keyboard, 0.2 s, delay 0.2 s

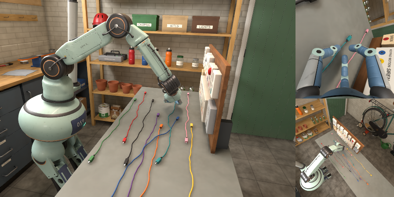R 169 430 1091, 21 62 75, 92 -39 6, 25, tips 0 -20 147, 18 10 146, -18 10 146. Base. Camera 477, 1 36 93, 100 -3 0

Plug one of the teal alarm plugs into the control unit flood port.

> d4 f1 w11
